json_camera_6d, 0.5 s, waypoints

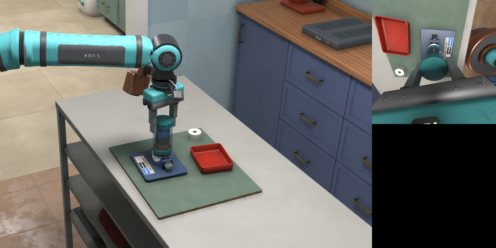R -66 3 1776, -4 87 49, -77 28 -57, 58. Camera 1024, 4 -87 -49
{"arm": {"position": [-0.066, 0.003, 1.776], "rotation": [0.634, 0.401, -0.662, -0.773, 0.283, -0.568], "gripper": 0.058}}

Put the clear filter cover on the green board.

{"arm": {"position": [-0.066, 0.001, 1.774], "rotation": [0.997, 0.067, -0.039, -0.066, 0.488, -0.871], "gripper": 0.050}}
